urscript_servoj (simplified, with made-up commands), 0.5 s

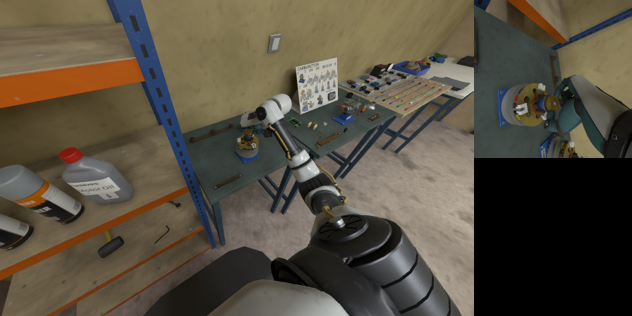R joints 28 40 101 51 -82 -44, 551 -411 143, 28 -28 -92, 70 71 0, 16, tips 16 25 107, 17 68 107, 7 43 63, -9 41 57, -21 41 52. Torso joints 360. Base. Head -31 46. Camera 74 -47 611, 57 -36 -73, -52 -85 1
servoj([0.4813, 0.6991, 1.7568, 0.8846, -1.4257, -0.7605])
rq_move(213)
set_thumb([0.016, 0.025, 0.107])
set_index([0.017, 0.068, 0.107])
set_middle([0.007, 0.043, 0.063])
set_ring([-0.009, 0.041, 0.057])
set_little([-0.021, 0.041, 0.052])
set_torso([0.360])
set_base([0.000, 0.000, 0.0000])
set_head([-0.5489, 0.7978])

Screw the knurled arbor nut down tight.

servoj([0.5616, 0.4614, 1.7268, 0.2614, -1.6397, 0.1693])
rq_move(252)
set_thumb([0.018, 0.035, 0.102])
set_index([0.018, 0.057, 0.103])
set_middle([0.007, 0.044, 0.063])
set_ring([-0.010, 0.042, 0.056])
set_little([-0.021, 0.042, 0.051])
set_base([0.000, 0.000, 0.0001])
